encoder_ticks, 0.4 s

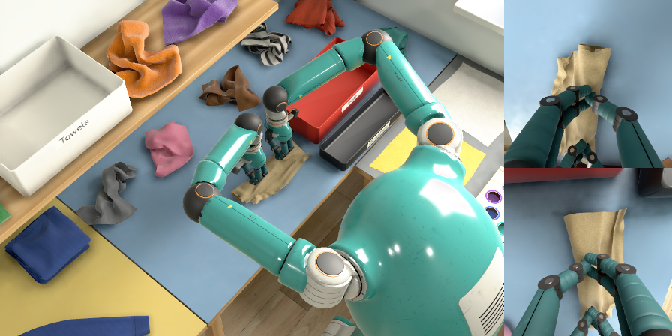R joints 118 57 -91 101 -82 76 69, 505 -118 43, -4 0 -100, -100 2 4, 0, tips 0 -4 146, 12 3 147, -12 4 147. L joints 120 38 -89 89 -82 77 75, 508 -2 43, -3 0 -100, 100 0 -3, 0, tips 0 4 146, 12 -3 147, -12 -3 148. Torso joints 363. Base. Camera -223 768 1614, 39 -41 -82, -76 -65 -4
3385,2700,1011,3198,1115,2907,2828,0,0,-4,146,12,3,147,-12,4,147,3413,2482,1032,3058,1112,2928,2902,0,0,4,146,12,-3,147,-12,-3,148,363,0,0,2048

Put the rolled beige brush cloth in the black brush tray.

3388,2718,1015,3206,1120,2914,2817,14,0,-20,146,12,18,147,-12,19,147,3417,2502,1035,3075,1115,2933,2901,14,0,19,146,12,-18,147,-12,-18,147,363,0,0,2048
